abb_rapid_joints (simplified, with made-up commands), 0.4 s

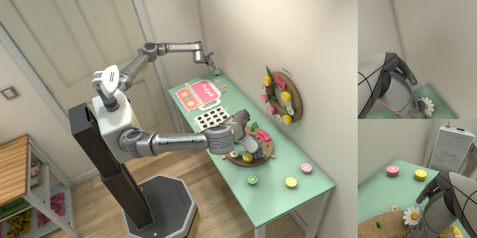R joints 90 58 -107 96 -122 80 -17, 661 -347 69, 42 0 -91, 1 -100 0, 32, tips 13 18 134, 16 85 136, 7 47 80, -11 44 71. L joints 76 61 -88 60 -124 56 -60, 815 481 90, 46 -11 -88, -24 -97 0, 21, tips 15 -24 122, 17 -77 123, 7 -47 80, -11 -43 71. Torso joints 671. Base. Camera 155 -1113 1301, 13 71 -70, 90 -37 -21
T_ROB_R: MoveAbsJ [89.6,58.1,-107.3,95.7,-121.9,80.4,-16.5], v10, fine, tool0;
T_ROB_R: g_MoveTo 31.8;
T_ROB_R: Set_thumb [13.2,18.2,134.3];
T_ROB_R: Set_index [16.0,85.3,135.7];
T_ROB_R: Set_middle [6.9,47.1,80.2];
T_ROB_R: Set_ring [-10.7,43.5,71.0];
T_ROB_L: MoveAbsJ [76.3,60.8,-88.1,60.5,-124.3,55.8,-60.1], v10, fine, tool0;
T_ROB_L: g_MoveTo 21.1;
T_ROB_L: Set_thumb [15.4,-24.5,121.9];
T_ROB_L: Set_index [17.2,-76.6,123.3];
T_ROB_L: Set_middle [7.1,-46.9,80.0];
T_ROB_L: Set_ring [-10.9,-43.3,71.3];
Set_torso [671.5];
Set_base [0.0,0.0,0.0];

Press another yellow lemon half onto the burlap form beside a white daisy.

T_ROB_R: MoveAbsJ [89.8,61.5,-107.5,95.1,-122.1,78.6,-19.3], v80, fine, tool0;
T_ROB_R: g_MoveTo 39.7;
T_ROB_R: Set_thumb [12.2,12.1,134.3];
T_ROB_R: Set_index [16.0,89.7,135.6];
T_ROB_R: Set_middle [6.8,47.0,80.4];
T_ROB_R: Set_ring [-10.7,42.9,71.1];
T_ROB_L: MoveAbsJ [76.3,60.8,-88.1,60.5,-124.3,55.8,-60.0], v10, fine, tool0;
T_ROB_L: Set_thumb [15.4,-25.0,121.9];
T_ROB_L: Set_index [17.0,-76.7,123.2];
T_ROB_L: Set_middle [7.1,-47.0,80.1];
T_ROB_L: Set_ring [-10.9,-43.2,71.4];
Set_base [0.1,0.3,0.0];
